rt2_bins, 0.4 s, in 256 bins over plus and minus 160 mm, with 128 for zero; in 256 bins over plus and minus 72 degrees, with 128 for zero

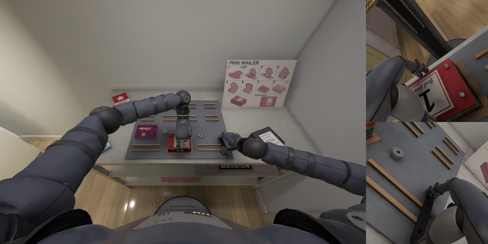R 418 -220 25, 1 0 -100, 99 16 1, 96, tips 15 -9 124, 24 102 126, 6 102 125, -10 40 66, -21 39 60. L 439 14 54, -1 0 -100, 100 1 -1, 93, tips 16 7 124, 24 -101 125, 6 -100 125, -10 -42 56, -22 -42 51. Base. Head 0 52. Camera 125 0 616, 61 0 -79, 0 -100 0

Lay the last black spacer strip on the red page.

0 128 128 128 128 128 128 30 128 132 128 128 124 128 128 124 128 128 128 128 128 128 128 128 128 128 128 128 128 2 128 128 128 128 128 128 128 128 128 128 130 133 128 129 132 128 128 128 128 128
